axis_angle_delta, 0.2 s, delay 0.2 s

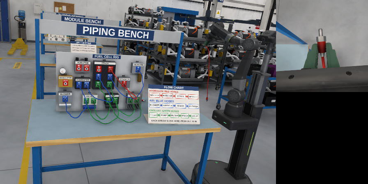R 137 -459 567, 5 -58 -81, -100 -9 0, 15. Base. Camera 1574 1527 753, -35 -89 -30, -94 34 11

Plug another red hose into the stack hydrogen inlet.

position: 0.1 -0.2 0.0; gripper: 0.0
base: -0.5 1.0 -1.1
